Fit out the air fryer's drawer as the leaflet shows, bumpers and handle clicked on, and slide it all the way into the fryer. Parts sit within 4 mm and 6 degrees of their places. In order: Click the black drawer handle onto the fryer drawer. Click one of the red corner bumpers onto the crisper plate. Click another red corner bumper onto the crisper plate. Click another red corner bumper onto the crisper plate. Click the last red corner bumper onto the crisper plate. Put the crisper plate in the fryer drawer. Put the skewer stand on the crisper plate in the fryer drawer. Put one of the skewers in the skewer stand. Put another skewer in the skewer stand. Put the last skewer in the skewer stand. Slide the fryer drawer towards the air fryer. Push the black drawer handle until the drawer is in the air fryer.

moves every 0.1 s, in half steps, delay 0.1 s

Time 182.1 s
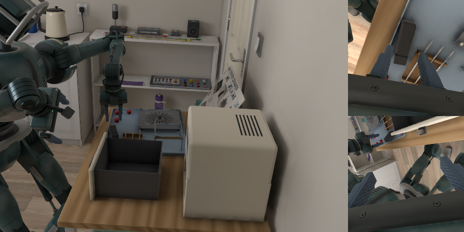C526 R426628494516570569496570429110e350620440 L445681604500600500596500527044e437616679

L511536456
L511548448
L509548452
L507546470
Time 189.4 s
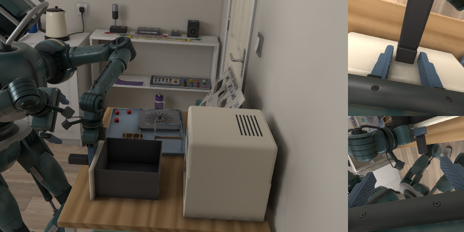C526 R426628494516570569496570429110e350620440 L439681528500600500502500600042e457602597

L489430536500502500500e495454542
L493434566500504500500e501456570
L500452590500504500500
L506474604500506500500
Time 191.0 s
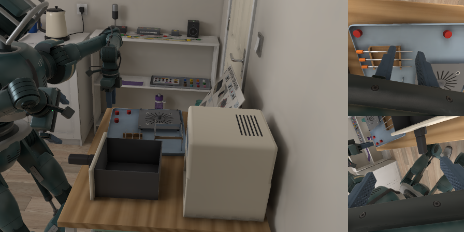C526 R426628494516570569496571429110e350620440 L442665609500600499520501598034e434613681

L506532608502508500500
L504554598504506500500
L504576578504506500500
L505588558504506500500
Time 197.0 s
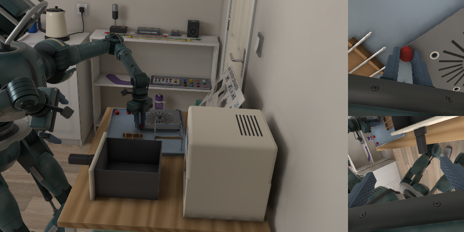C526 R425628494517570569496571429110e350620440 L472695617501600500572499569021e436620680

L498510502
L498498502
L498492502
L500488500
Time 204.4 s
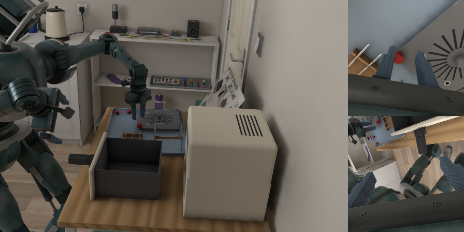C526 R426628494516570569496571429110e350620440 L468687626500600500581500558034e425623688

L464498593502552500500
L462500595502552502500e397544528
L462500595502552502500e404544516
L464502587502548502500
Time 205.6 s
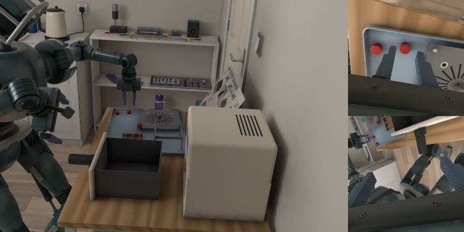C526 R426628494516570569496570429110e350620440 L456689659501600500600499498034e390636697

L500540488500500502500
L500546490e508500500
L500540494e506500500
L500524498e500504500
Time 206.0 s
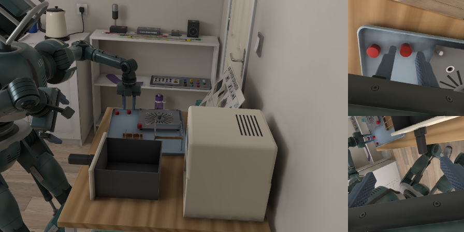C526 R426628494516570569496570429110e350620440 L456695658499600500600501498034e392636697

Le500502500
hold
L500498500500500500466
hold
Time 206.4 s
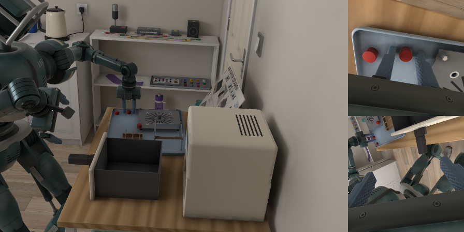C526 R426628494516570569496570429110e350620440 L456698657500600500600500498034e392636697

hold
hold
hold
hold
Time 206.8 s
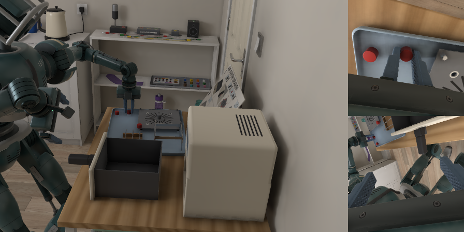C526 R426628494516570569496570429110e350620440 L456698657500600500600500498020e392636697

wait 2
L506476502
L518452504500504500500
L544450513500522500500
L564464521500540500500
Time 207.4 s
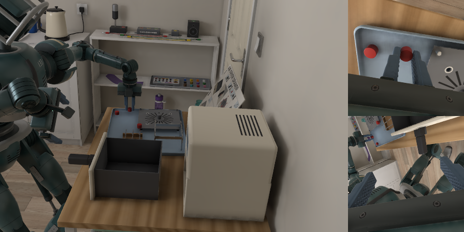C526 R426628494516570569496570429110e350620440 L457693658500600500600500497020e393636697

L558486521500538500500
L538502515500524500500
L518506506500510500500
hold
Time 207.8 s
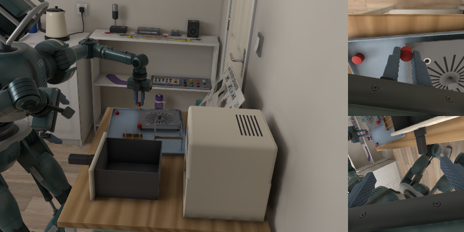C526 R426628494516570569496570429110e350620440 L468689662500600500596500473020e401632696

hold
hold
L500510498e502508498
L500518494
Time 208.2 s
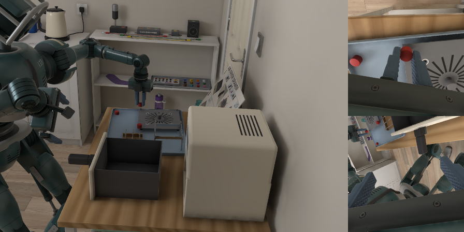C526 R426628494516570569496570429110e350620440 L469690662500600500596500472020e402632696

L502520496
L500516498
L500510500
hold
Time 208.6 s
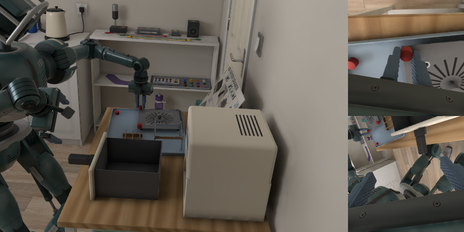C526 R426628494516570569496570429110e350620440 L469693661500600500596500473020e403633696

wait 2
L500506500
L500510500500500500510
L500506500500500500507
hold
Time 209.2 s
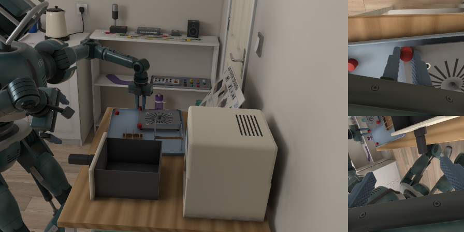C526 R426628494516570569496570429110e350620440 L469694661500600500596500472021e403632696

hold
L500498500
L500486500
L500474500
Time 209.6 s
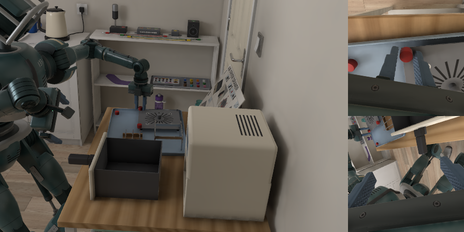C526 R426628494516570569496570429110e350620440 L469694661499600500596500473027e403632696

L500478500
hold
hold
L500500500500500500485
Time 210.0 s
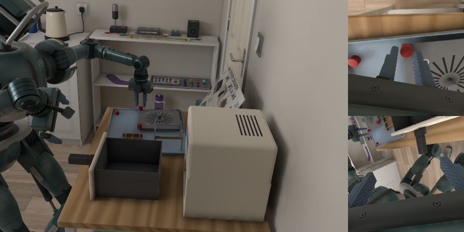C526 R426628494516570569496570429110e350620440 L469691661500600500596500472027e402632696

hold
hold
hold
L500502500
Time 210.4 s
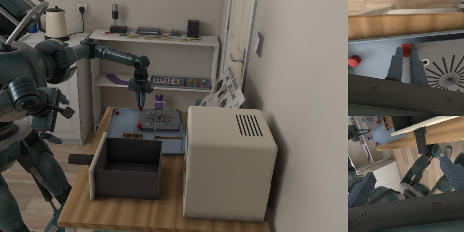C526 R426628494516570569496570429110e350620440 L469691661500600500596500472012e402632696

L500512500
L500522500
L500526500
L500534500
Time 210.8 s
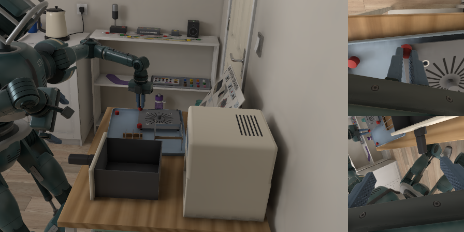C526 R425627494517570569496571429110e350620440 L469692661500600500596500473012e403632696

L500536500500500502500
L500532500
L500522500
L500510500
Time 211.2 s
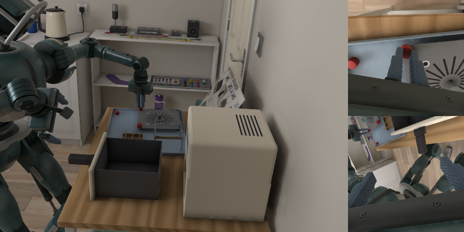C526 R425628493517570569496571429110e350620440 L469692661500600501596500472012e403632696

L500500500
L500494500498500500518
L500492500e496506500
Le496508500
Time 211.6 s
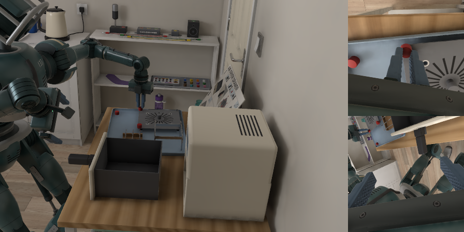C526 R426628494516570569496570429110e350620440 L469691661500600500596500472018e403632696

hold
L500502500
L500512498
L500522500
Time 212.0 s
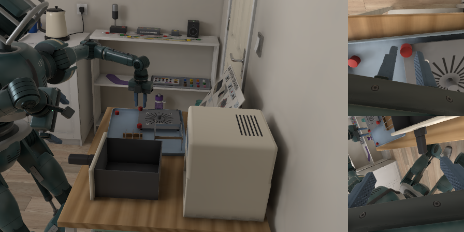C526 R426627494516570569496570429110e350620440 L469691661500600500596500472030e402633696

L500518500
L500508500
hold
L500500500500500500470
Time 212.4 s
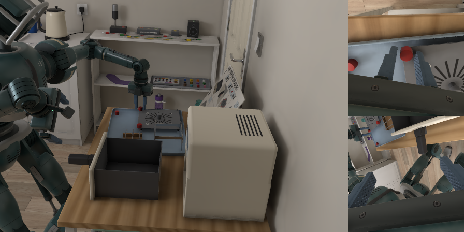C526 R426628494516570569496570429110e350620440 L469694661500600500596500472030e403633696

hold
hold
hold
hold
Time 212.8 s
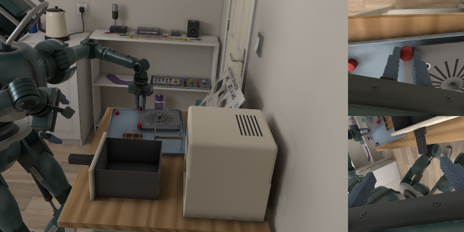C526 R426628494516570569496570429110e350620440 L469694661500600500596500472020e403632696

L500494500
L500490500
hold
hold
hold
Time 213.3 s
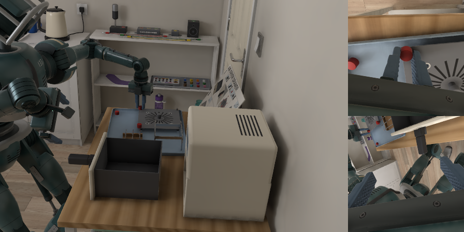C526 R426628494516570569496570429110e350620440 L469693661499600500596501472020e403632696

L500502500
L500504500500500498510
L500504500
L500502500500500500500
hold
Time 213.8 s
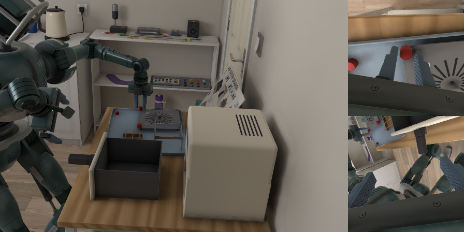C526 R426628494516570569496570429110e350620440 L469694661500600500596500472030e402632696

hold
hold
L494480498500504500504
L486460496500510500500
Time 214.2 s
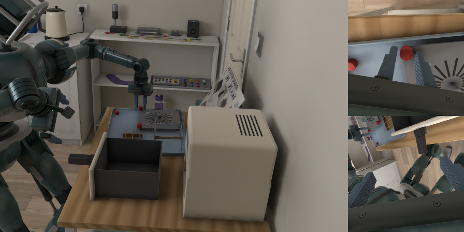C526 R426628494516570569496570429110e350620440 L469694661500600500596500472031e403632696

L470460493500532500500
L456472493500552500500e464514503
L446486491500562502500e456520503
L444494489500564502500
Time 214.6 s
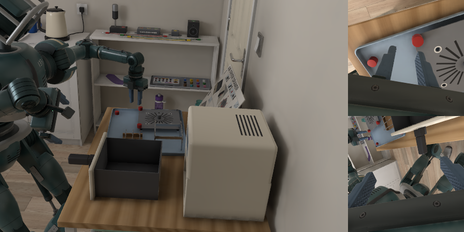C526 R426628494516570569496570429110e350620440 L462686660500600500585500447034e397634697

L442498489500566502500
L440500491500564500500e448508499
L440500489500564500500e444508499
L444502489500560502500e450508497
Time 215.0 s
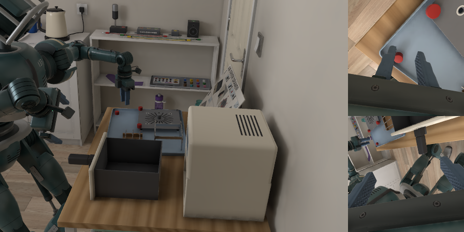C526 R426628494516570569496570429110e350620440 L449686657501600500551500414034e387636697

L460510493500544502500e464502497
L476516496500526500500e474502497
L488514498
hold
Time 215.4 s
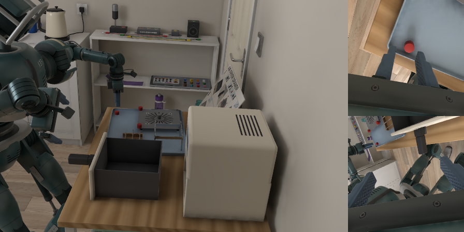C526 R426628494516570569496570429110e350620440 L442688656501600500524500403034e378637696

L500500500500500502500
hold
hold
L502522496
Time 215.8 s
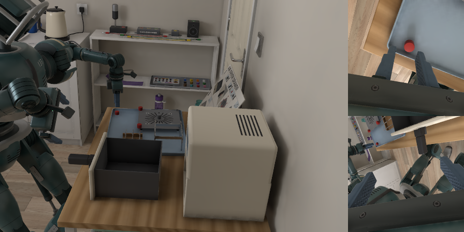C526 R426628494516570569496570429110e350620440 L442688656500600500524500403034e378637696

L502542490
L502548490e508498502
L500540496e504502500
L500522500e498504500
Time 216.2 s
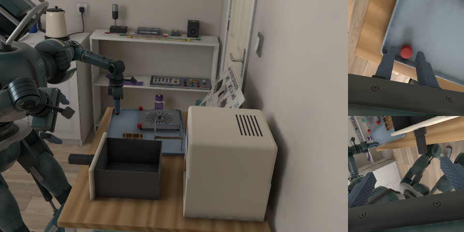C526 R426628494516570569496570429110e350620440 L442696654500600500524500403034e379636697

L500508500
hold
L500500500500500500466
hold
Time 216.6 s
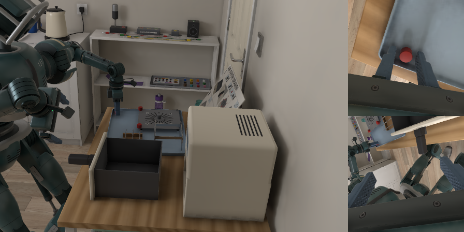C526 R426628494516570569496570429110e350620440 L442698654500600500524500403034e380637697

hold
hold
hold
hold
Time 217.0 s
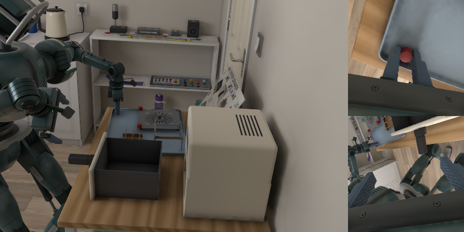C526 R426628494516570569496570429110e350620440 L442698654500600500524500403020e379637697

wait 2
L506476500
L518454500
L550454505e548498503
L582466510500498500500e578494502
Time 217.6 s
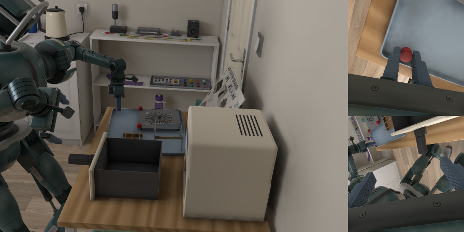C526 R426628494516570569496570429110e350620440 L445692654500600500524500403020e381636697

L596476512500490500500e586486500
L594484512500480500500
L590492512500462498500
L586496510500446498500
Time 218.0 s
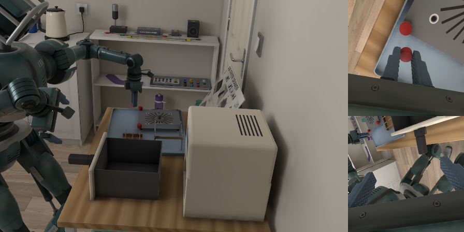C526 R426628494516570569496570429110e350620440 L464687657499600500534500406020e398634697

L586498510500436498500
L588500512500436498500
L586502512500436498500
L580500510500436498500
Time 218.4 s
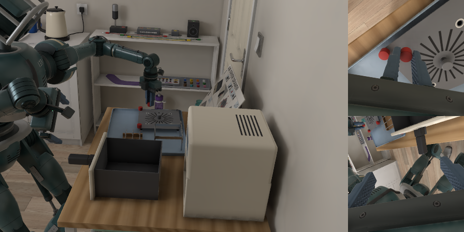C526 R426628494516570569496570429110e350620440 L483687660500600500573500431020e414628693

L574500509500436498500
L570500509500436498500
L568500509500436500500
L566500507500436500500e557478459
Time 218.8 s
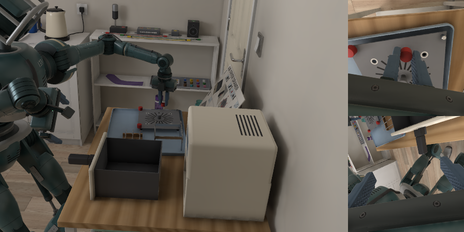C526 R426628494516570569496570429110e350620440 L499687662500600500596500473020e427623687

L566500507500436498500e553478459
L562500507500438498500
L544510507500456500500
L526518503502478500500
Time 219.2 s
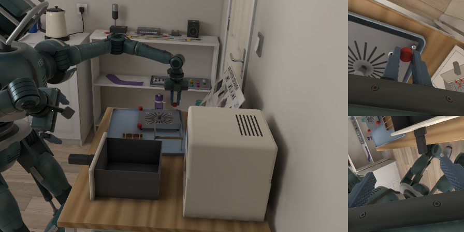C526 R426628494516570569496570429110e350620440 L512687663500600500598500518020e438619678

L510514502502492498500
hold
hold
hold
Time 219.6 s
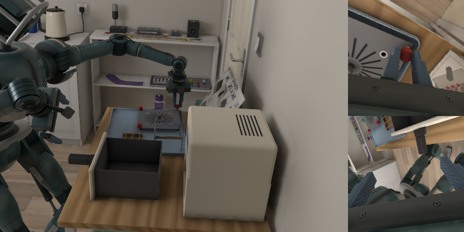C526 R426628494516570569496570429110e350620440 L514689664500600500597499524020e441619675

L502508504
L502514508
L500518506
L500516502
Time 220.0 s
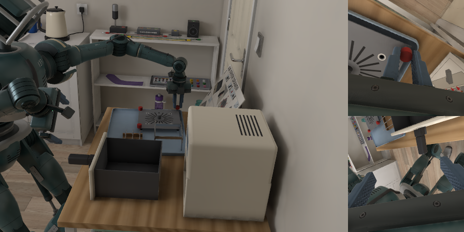C526 R426628494516570569496570429110e350620440 L515691665500600500597500524020e442620675

L500514500
hold
hold
hold
